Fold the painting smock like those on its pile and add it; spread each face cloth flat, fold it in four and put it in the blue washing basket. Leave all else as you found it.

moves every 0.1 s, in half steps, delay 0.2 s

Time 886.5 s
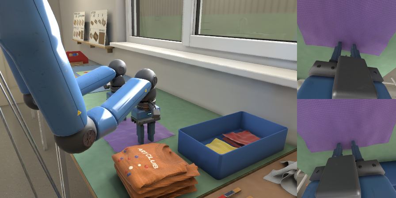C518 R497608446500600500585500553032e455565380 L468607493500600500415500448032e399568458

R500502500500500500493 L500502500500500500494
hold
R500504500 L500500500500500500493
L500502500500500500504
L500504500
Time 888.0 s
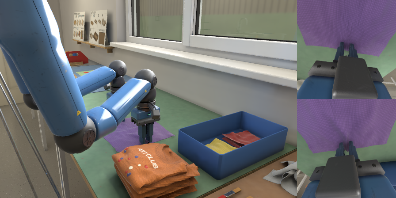C518 R497608446500600500585500553018e455565380 L468608493500600500415500448013e399568458

L500504500
hold
hold
R500506500500500500495 L500506500500500500496
hold
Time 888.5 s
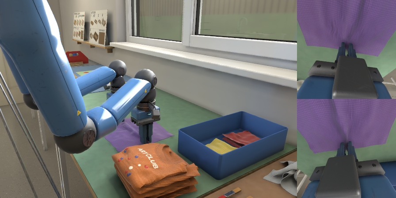C518 R497608446500600500585500553013e454565380 L468608493500600500415500448012e399568458

R500504500500500500503 L500504500500500500496
L500504500500500502504
hold
hold
R500504500500500502495 L500506500500500500490
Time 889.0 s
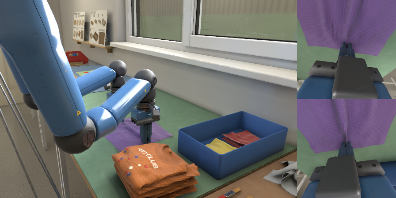C518 R497608446501600500585499553005e454566380 L468608493500600500415500448006e399568458

hold
L498504500
hold
R500506500
L500506500
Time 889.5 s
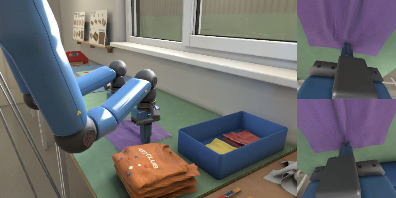C518 R497608446500600500585500553003e455565380 L468608493500600500415500448000e399568458

R500504500
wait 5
L500500500
hold
L500496500
L500492500498500498510
